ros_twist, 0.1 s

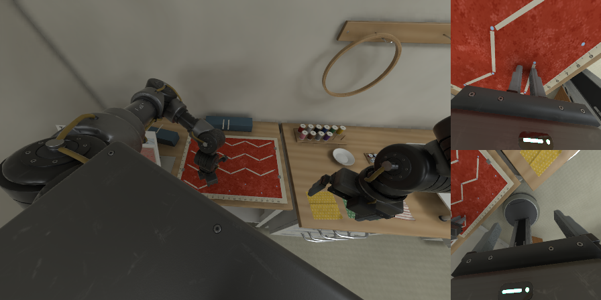R 355 -155 1108, 0 0 -100, 0 -100 0, 110. L 313 254 828, -1 4 -100, -58 -81 -2, 16. Base. Head 32 56. Camera 111 37 1520, 47 30 -83, 53 -85 0

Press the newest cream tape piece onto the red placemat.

right_twist: {linear: {x: 0.000, y: 0.000, z: 0.000}, angular: {x: 0.00, y: 0.00, z: 0.00}}
right_gripper: {position: 0.110}
left_twist: {linear: {x: -0.104, y: 0.074, z: -0.012}, angular: {x: 0.00, y: 0.00, z: 0.00}}
left_gripper: {position: 0.016}
cmd_vel: {linear: {x: 0.000, y: 0.000}, angular: {z: 0.00}}
head: {pan: 0.00, tilt: 0.00}
